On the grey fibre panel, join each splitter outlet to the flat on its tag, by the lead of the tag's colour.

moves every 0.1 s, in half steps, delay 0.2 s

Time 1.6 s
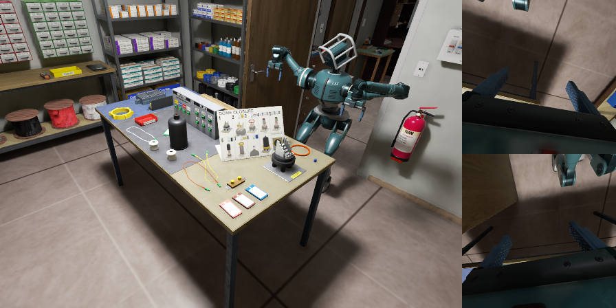C533 R589660785499600500572500430110e617624852 L693675637501600500572500431110e766632649

hold
R500496500 L500496500
R500488500e500488500 L500488500e500488500
R500474500e500474500 L500474500e500474500
R500462500e500462500 L500462500e500462500
R500452500e501456498 L500454500e500456500
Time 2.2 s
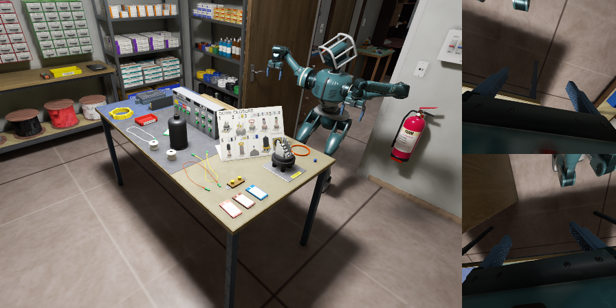C533 R589658785500600500572500430110e617623852 L693673637501600500572500431110e766632649

R500446500e501452498 L500446500e499454502
R500452500e501454498 L500450500e500456500
R500458500e500458500 L500456500e500458500
R500462500e499460502 L500462500e500460500
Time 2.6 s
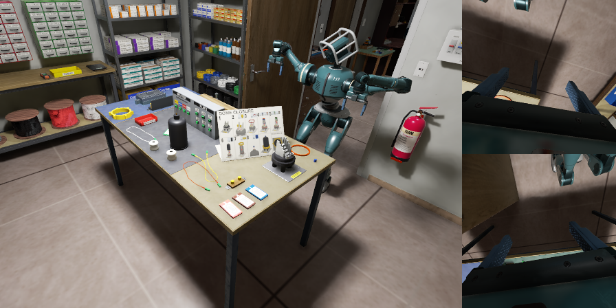C533 R589647785499600500572500430110e618614852 L693663637501600500572500431110e766623649

R500460500e499458502 L500460500e500458500
R500454500e500454500 L500456500e500454500
R500454500e500454500 L500454500e500454500
R500456500e500456500 L500456500e500456500
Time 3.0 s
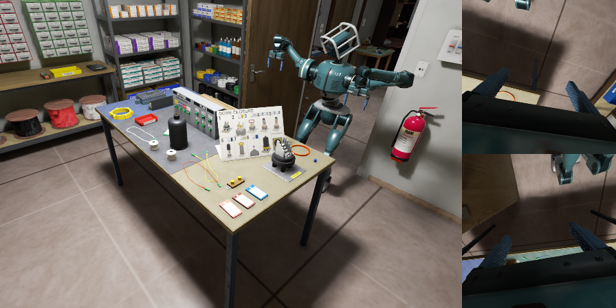C533 R589639785499600500572500430110e618605852 L693654637501600500572500431110e766614649

R500458500e500458500 L500458500e500458500
R500458500e500458500 L500458500e500458500
R500458500e500458500 L500458500e500456500
R500458500e500456500 L500458500e500456500
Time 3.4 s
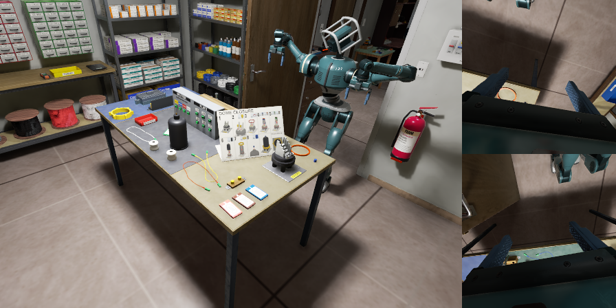C533 R589630785499600500572500430110e618596852 L693645637501600500572500431110e766605649

R500458500e500456500 L500456500e500456500
R500462500e499458502 L500460500e501458498
R500472500e497466503 L500472500e501464498
R500484500e499480502 L500486500e501478498
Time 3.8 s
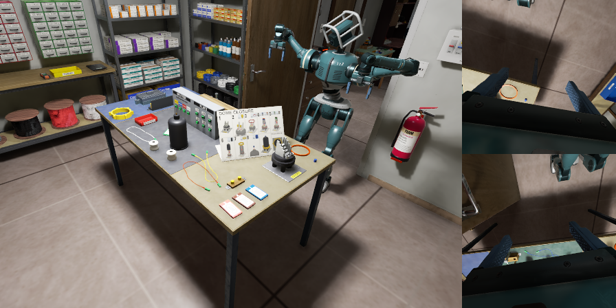C533 R589621785499600500572500430110e618587852 L693636637501600500572500431110e766596649

hold
hold
hold
hold
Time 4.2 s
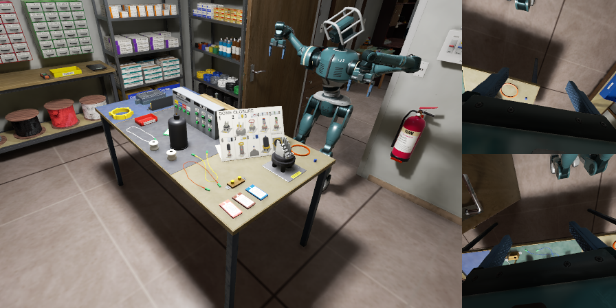C533 R589618785499600500572500430110e617582852 L693634637501600500572500431110e766591649

R500500500
B501500498
L500500500 B505502491
B510503482
B515505472
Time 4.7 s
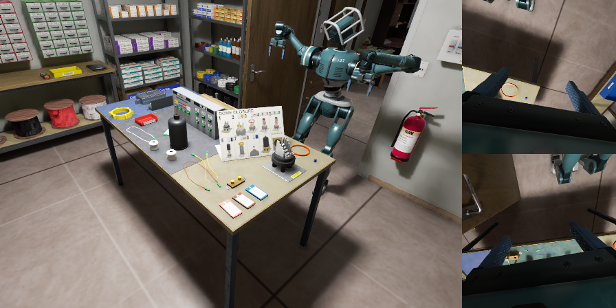C533 R589618786499600500572500430110e617582852 L693633637501600500572500430110e766591649

B519506463
B524508455
B528509447
B532510440
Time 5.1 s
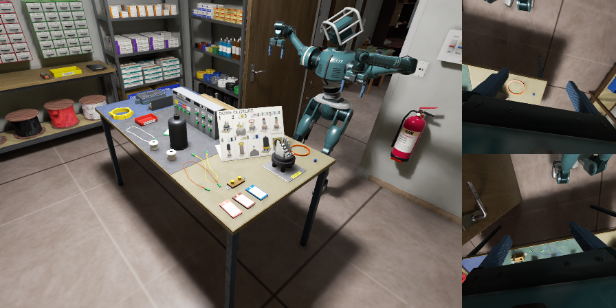C533 R588618790499600500565500424110e621582853 L678634632501600500565500424110e755591640

B536510433
B539511428
B541512423
B543512419
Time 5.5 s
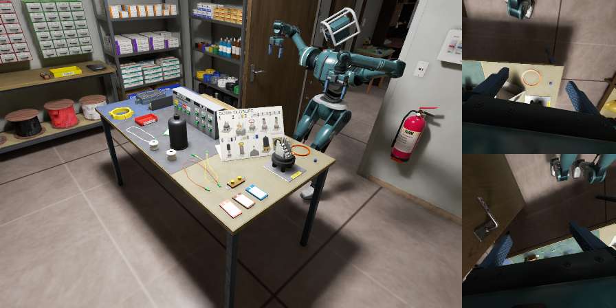C533 R587618798499600500551500414110e631582854 L648634627501600500551500414110e726591621

B545512416
B546512415
B546513414
B545513415
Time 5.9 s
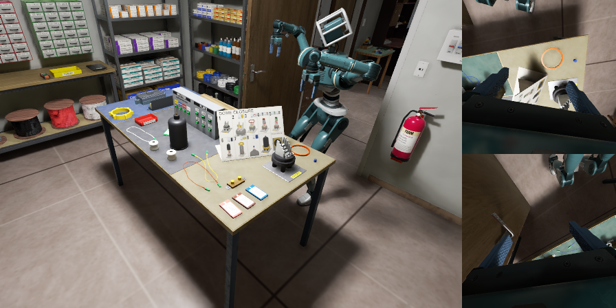C533 R588618808499600500529500404110e644582853 L608634628501600500529500404110e684591605

B544512416
B543512419
B542512422
B540511427
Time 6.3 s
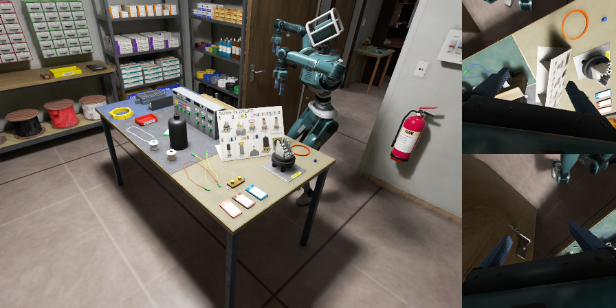C533 R593618818500600500505500400110e658582848 L568634639501600500505500400110e635591598

B536510432
B532509438
B529509445
B525508454
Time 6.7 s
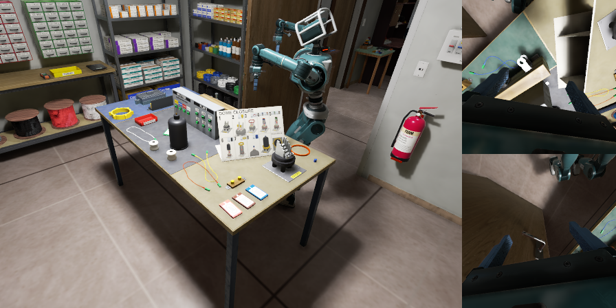C533 R597618826500600500484500401110e668582842 L536634656501600500484500401110e592591602

B520507462
B515505471
B511504479
B506502489
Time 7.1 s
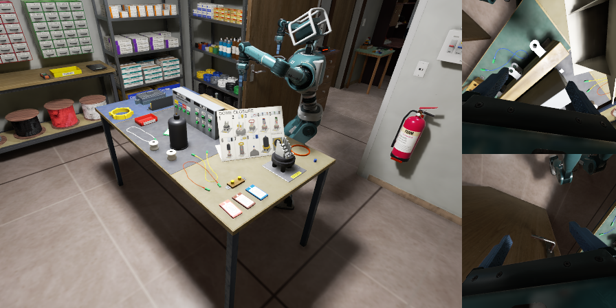C533 R602618831500600500471500404110e674582837 L518634669501600499472500404110e565591610

hold
hold
hold
hold
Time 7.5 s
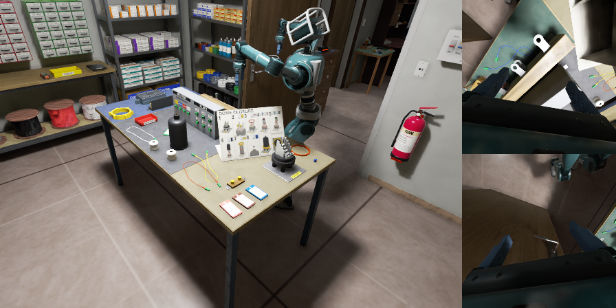C533 R603618832500600500469500405110e675582835 L515634673501600499469500405110e558591612

hold
hold
R500504503499504502500
R496510507496510505500
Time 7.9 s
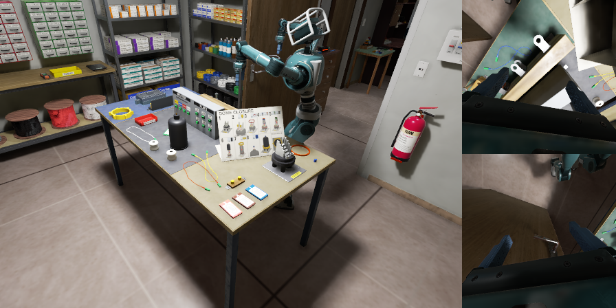C533 R603618832500600501469500405110e675582835 L515634673500600500469500405110e558591612

R492520512492518506500e504532517
R490528515491524508500e501546524
R486536517488528508500e499558528
R477544515485534508500e494566532
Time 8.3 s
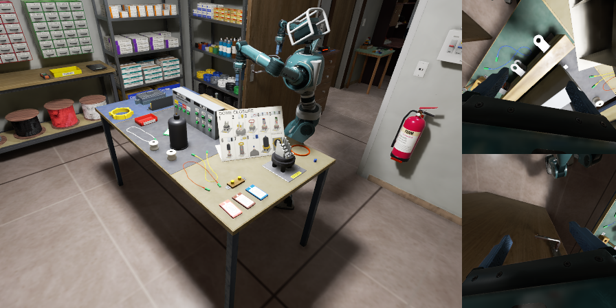C533 R602621833496600497460496408110e676585836 L515634672500600500469500405110e558591612

R467550508482536509500e486574535
R456556502481538507500e475578536
R443560493479538506500e462580536
R429560482480538504500e445582537
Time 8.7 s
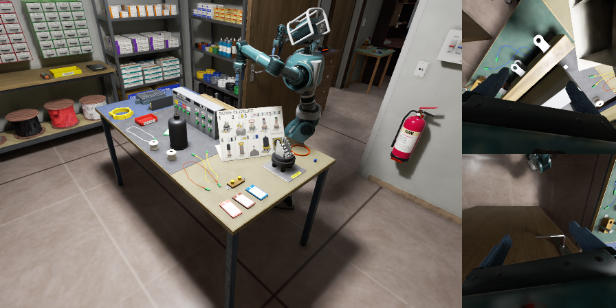C533 R596630836488599487440483422110e674599843 L515633673500600500469500405110e558591612

R418556467482536503500e427576533
R410550452484532500500e413566528
R404544440487530497500e400552522 Le502494501
R403536428493528496500e390536514
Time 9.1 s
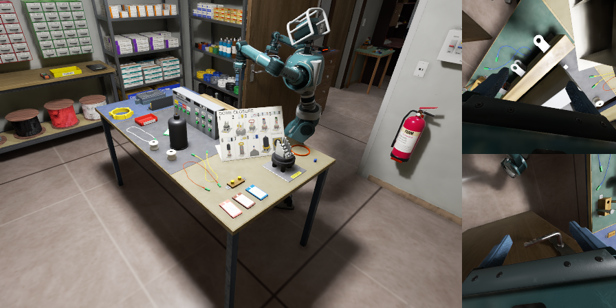C533 R581643831481596478423472443110e663615850 L515634673500600500469500405110e558591612

R400526417498526496500e376518507
R405516411503524497500e378500498
R418510414508522499500e386484489
R427506416514520502500e394472483 Le499500502
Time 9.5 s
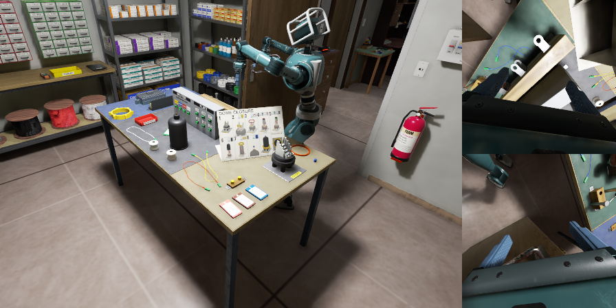C533 R561650815480595478413472460110e641624853 L515634673500600499469500405110e558590612

R437502423516520503500e402462477 Le499502502
R445498432516518506500e414456471
R456498441518516507500e427452469
R462496452518516510500e439452469
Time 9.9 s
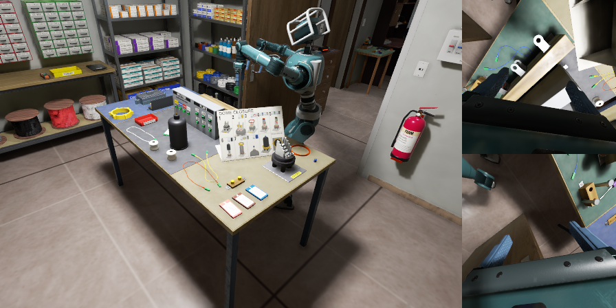C533 R546650798477597491408475470110e618618850 L515634673501600499469500405110e558590612

R470496461515514510500e452454470
R476496472513510509500e464462475
R483498480510508506500e473472479
R489498488506506505500e483480486
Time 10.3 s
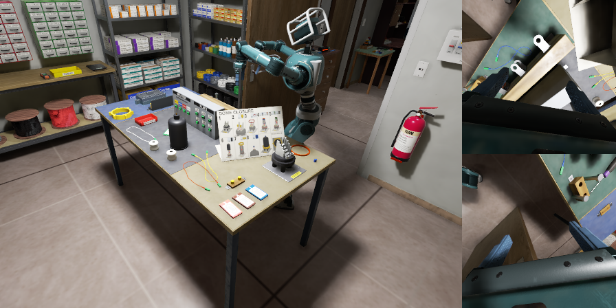C533 R539650789470595505407472476110e604609844 L515634673500600499469500405110e558590612

R495498493503502503500
hold
R500500500
hold
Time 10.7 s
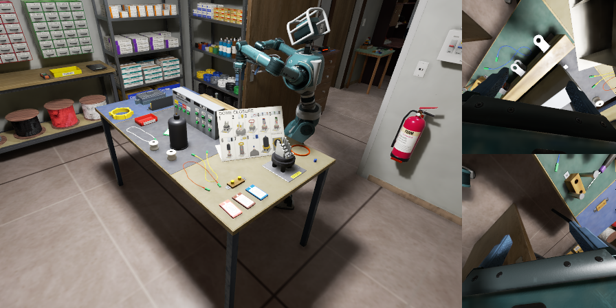C533 R537649787468594511407471478110e600604840 L515634673500600500469500405110e558590612

hold
R498506493499508502460
R495514485495518503460
R488528471490532505460
R484540460488544508460
R479554445484560510460
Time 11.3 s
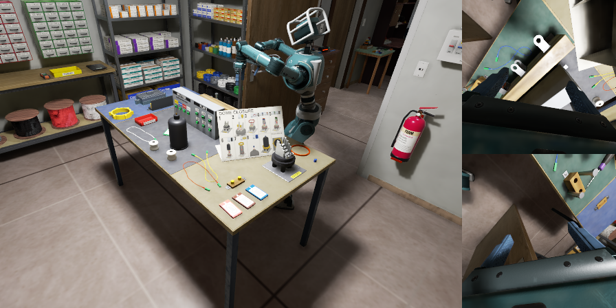C533 R536651785467594511406469484100e599605840 L515634673500600500469500405110e558590612

R475564434478574513460
R473572424476582516460
R471574423474586518460
R471576423473586519464
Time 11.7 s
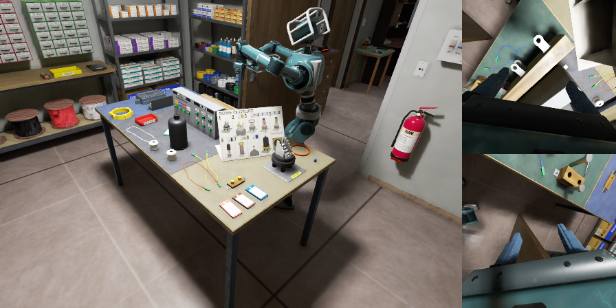C533 R532661775465593514411463526064e588609832 L515634673500600500469500405110e558590612

R471574423472586521500
R471574423471586522500
R470574422469586524500
R470576422469584524500
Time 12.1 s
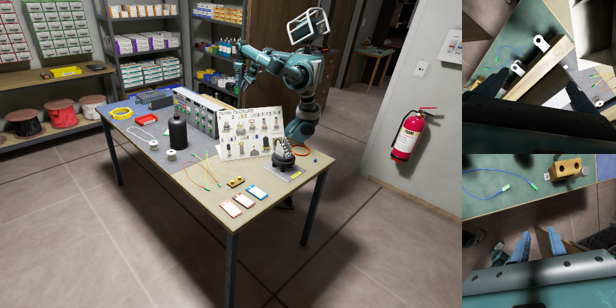C533 R526677759463591519448463577028e575620817 L515634673500600499469500405110e558590612

R470576424469582524500
R472572431471576522500
R472568440473568522500
R475558455479554519500
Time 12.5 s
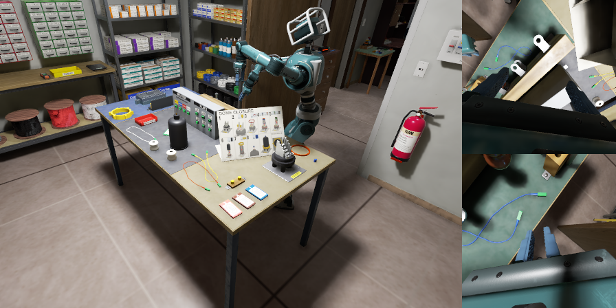C533 R519692742460589523507478597019e569636800 L515634673500600499469500405110e558590612

R480546468486538514500
R486530483491524508500
R491520492493512505500
R493510499
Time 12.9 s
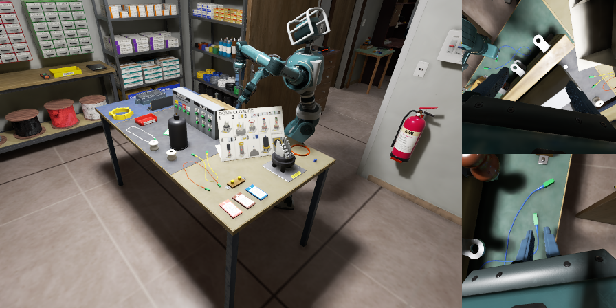C533 R515704732457587526546497589019e569646786 L515634673500600500469500405110e558590612

hold
hold
hold
R496506505
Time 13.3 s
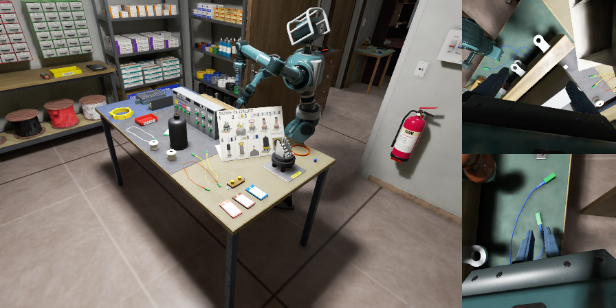C533 R513707731457587525551500586019e569648784 L515634673500600500469500405110e558590612

R491514508
R484524513500498500500
R478530513
R480528514500498500500
R487520510
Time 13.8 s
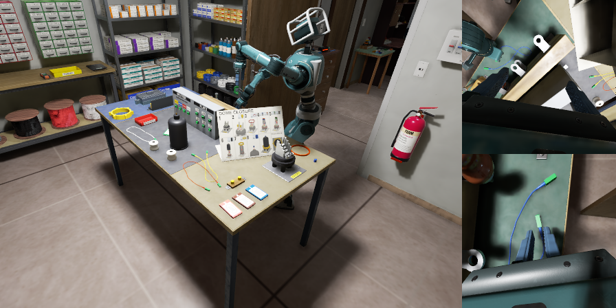C533 R511710732457587525550500586019e570649784 L515634673500600500469500405110e558590612

hold
hold
R500500500
hold
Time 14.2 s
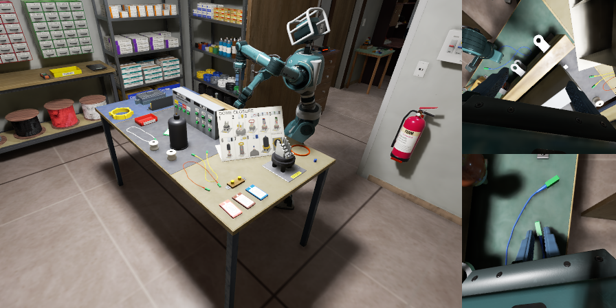C533 R508714735457587525550500587019e570650784 L515634673500600500469500405110e558590612

hold
R497504500
R496508502
R496512502
R497512503
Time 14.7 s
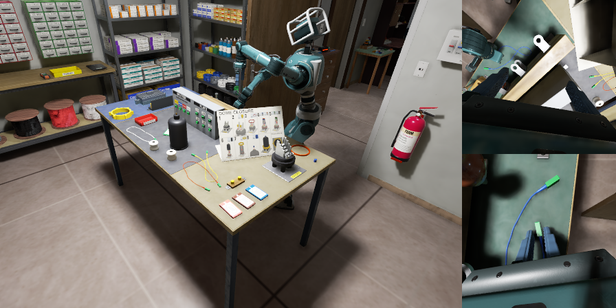C533 R508715735456587525550500587019e570650784 L515634673500600500469500405110e558590612

R499510502
R500510500
R500500500
hold
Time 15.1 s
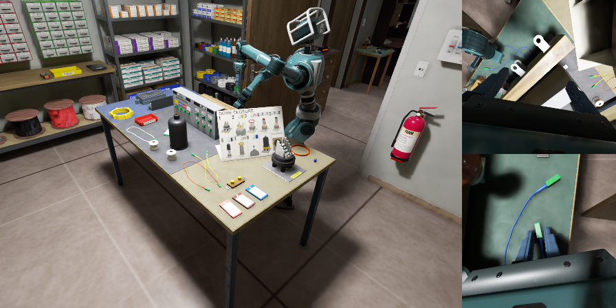C533 R508716735456586525550500587020e570651783 L515633673500600500469500405110e558590612

hold
hold
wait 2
R500500500500500500480
hold
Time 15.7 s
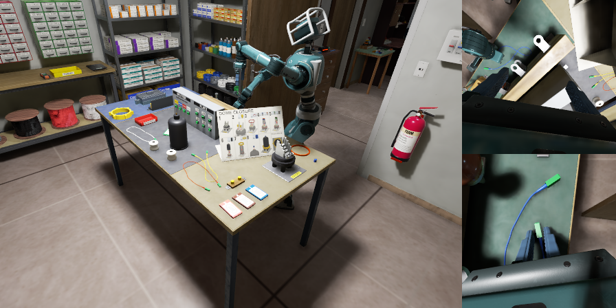C533 R508716735457587525550500587020e570651784 L515634673501600500469500405110e558590612

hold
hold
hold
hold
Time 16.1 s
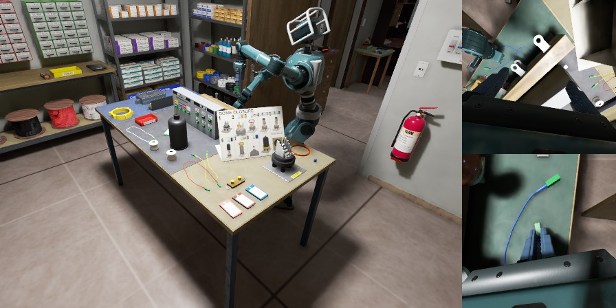C533 R508716735457587525550500587008e570651784 L515634673500600500469500405110e558590612

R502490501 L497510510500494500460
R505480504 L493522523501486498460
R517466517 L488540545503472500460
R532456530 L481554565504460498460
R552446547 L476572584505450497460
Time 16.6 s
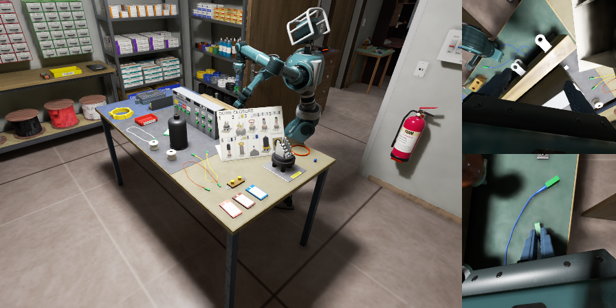C533 R508714735456587525549500587008e570650785 L515636675501600500473500404096e557590614

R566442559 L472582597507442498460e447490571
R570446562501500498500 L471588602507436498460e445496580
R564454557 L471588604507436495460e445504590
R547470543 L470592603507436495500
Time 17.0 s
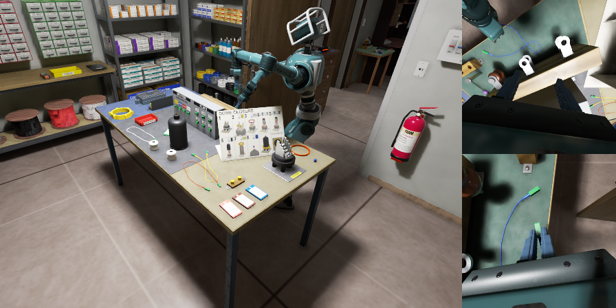C533 R518704744456587524549501587009e572646799 L510650691502600503507503400060e548588625

R531482529 L469592605507436495500
R514492514 L469590605507436495500
L469590605506436492500
R500500500 L470590603506436492500
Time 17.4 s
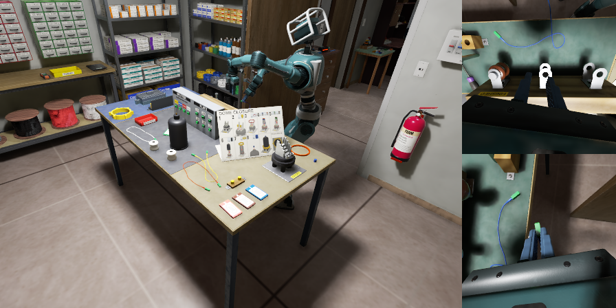C533 R528696753457587525549500587008e576644811 L504668712502600508551505414024e537591644

L470590603506436492500e477556607
L471588602506438492500
L471586596505442491500
L477576580504452493500
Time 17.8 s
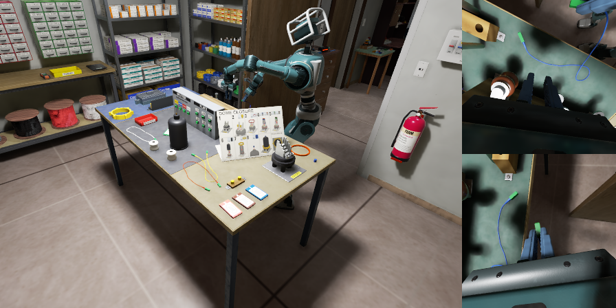C533 R529696754457587525550500587008e576643811 L498687733503599512583504445020e530602666

L482564561504464495500
L489544538504478498500
L494528519503490500500
L496512507
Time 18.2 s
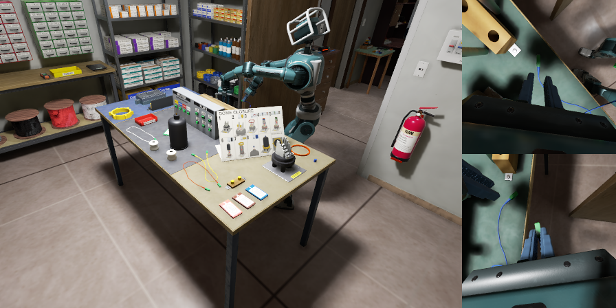C533 R529696754457587525550500587008e576643811 L493703750504599516597500477020e530616685

hold
L498498499500500500500
hold
L500500500500498500500
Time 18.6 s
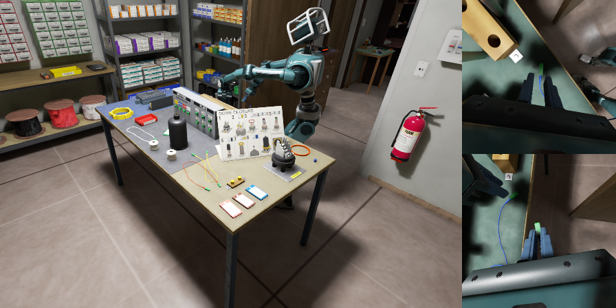C533 R529696754457587525550500587008e576643811 L493707752503598517598500481020e530620688

L502508501500496500500
L502518501500492500500
L504530501500484500500
L506538502500480500500e503522500
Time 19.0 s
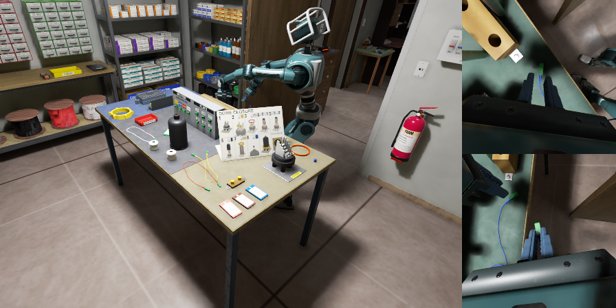C533 R529696754457587525550500587008e576643811 L493707752503598517598500482020e530620688

L507536501500482500500e501524498
L503524500500486500500
L500512500
hold
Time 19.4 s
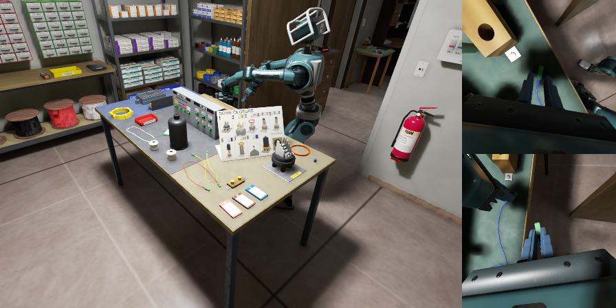C533 R529696754457587525550500587008e576643811 L494714753501598517600500494020e531625688

hold
hold
L500502500
L502506501
L502512501
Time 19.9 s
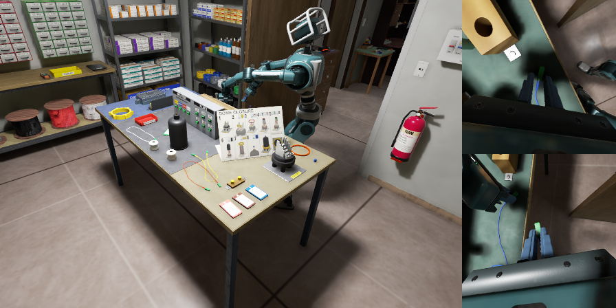C533 R529696754457587525550500587008e576643811 L494715753501598517600500497020e531626688

L502514501
L500512500
L500500500
hold
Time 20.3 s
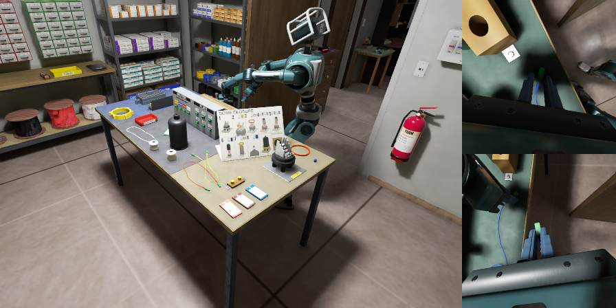C533 R529696754457587525550500587008e576643811 L494717753501598517600500497019e531627689

hold
hold
hold
hold
L500500500500500500480
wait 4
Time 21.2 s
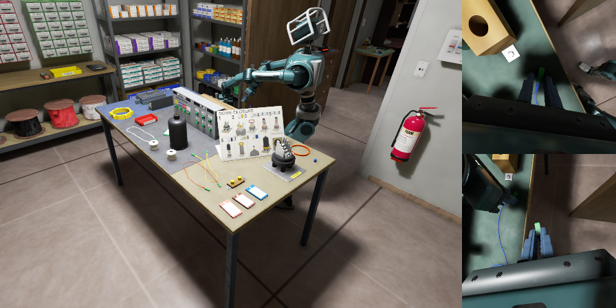C533 R529696754457587525550500587008e576643811 L494717753501598517600500497020e531627689

hold
hold
hold
R502492507 L500490500
